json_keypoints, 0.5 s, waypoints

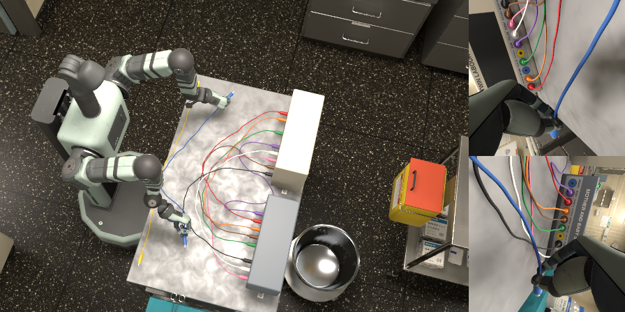R 456 -273 77, 27 -65 -71, 92 39 0, 0, tips 13 31 104, 13 47 106, 6 37 58, -8 35 52. L 459 347 76, 24 69 -68, -91 40 8, 0, tips 12 -31 106, 14 -46 106, 5 -37 59, -8 -35 51. Base. Camera 720 -692 2026, -7 37 -92, 97 25 2
{"right": {"points": [423.5, -195.0, 161.6, 447.1, -277.2, 76.9, 465.6, -269.5, 76.9], "thumb": [12.6, 31.1, 104.4], "index": [13.4, 47.3, 105.8], "middle": [5.5, 36.7, 58.2], "ring": [-8.3, 34.7, 51.8]}, "left": {"points": [429.7, 263.8, 156.8, 449.9, 351.0, 76.3, 468.2, 343.1, 74.8], "thumb": [12.3, -30.7, 105.8], "index": [13.5, -45.7, 106.2], "middle": [5.4, -36.5, 58.8], "ring": [-8.1, -34.8, 51.5]}, "base": [0.0, 0.0, 0.000]}

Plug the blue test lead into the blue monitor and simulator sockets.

{"right": {"points": [474.6, -128.5, 170.0, 535.2, -188.2, 84.8, 547.4, -172.3, 84.6], "thumb": [13.5, 35.1, 102.9], "index": [14.6, 42.9, 104.3], "middle": [5.5, 36.7, 59.0], "ring": [-8.3, 34.7, 51.7]}, "left": {"points": [483.7, 255.8, 162.2, 540.1, 328.3, 84.3, 552.2, 312.7, 81.1], "thumb": [13.2, -39.4, 103.5], "index": [14.5, -37.9, 104.1], "middle": [5.4, -36.5, 58.7], "ring": [-8.1, -34.8, 51.4]}, "base": [0.2, 0.0, 0.000]}
